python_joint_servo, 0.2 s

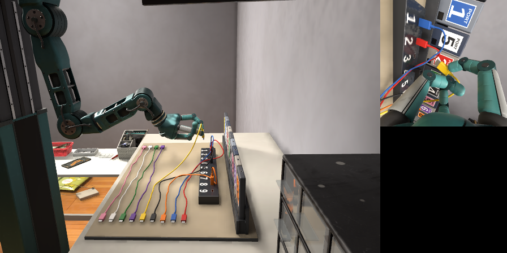R joints -9 2 114 13 -84 3, 559 122 123, 91 28 -31, 35 -14 93, 27, tips 0 30 106, 16 9 136, -15 8 136. Torso joints 731. Base. Camera 759 -858 436, -23 93 -27, 97 24 -3
arm.servo_j([-0.163, 0.036, 1.989, 0.224, -1.473, 0.047])
arm.gripper.move(0.027)
arm.move_thumb(0.000, 0.030, 0.106)
arm.move_index(0.016, 0.009, 0.136)
arm.move_middle(-0.015, 0.008, 0.136)
torso.move(0.731)
base.move(0.000, 0.000, 0.000)

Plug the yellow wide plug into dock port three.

arm.servo_j([-0.255, 0.101, 1.879, -0.023, -1.510, 0.068])
arm.gripper.move(0.011)
arm.move_thumb(0.000, 0.029, 0.107)
arm.move_index(-0.008, -0.005, 0.115)
arm.move_middle(0.008, -0.005, 0.115)
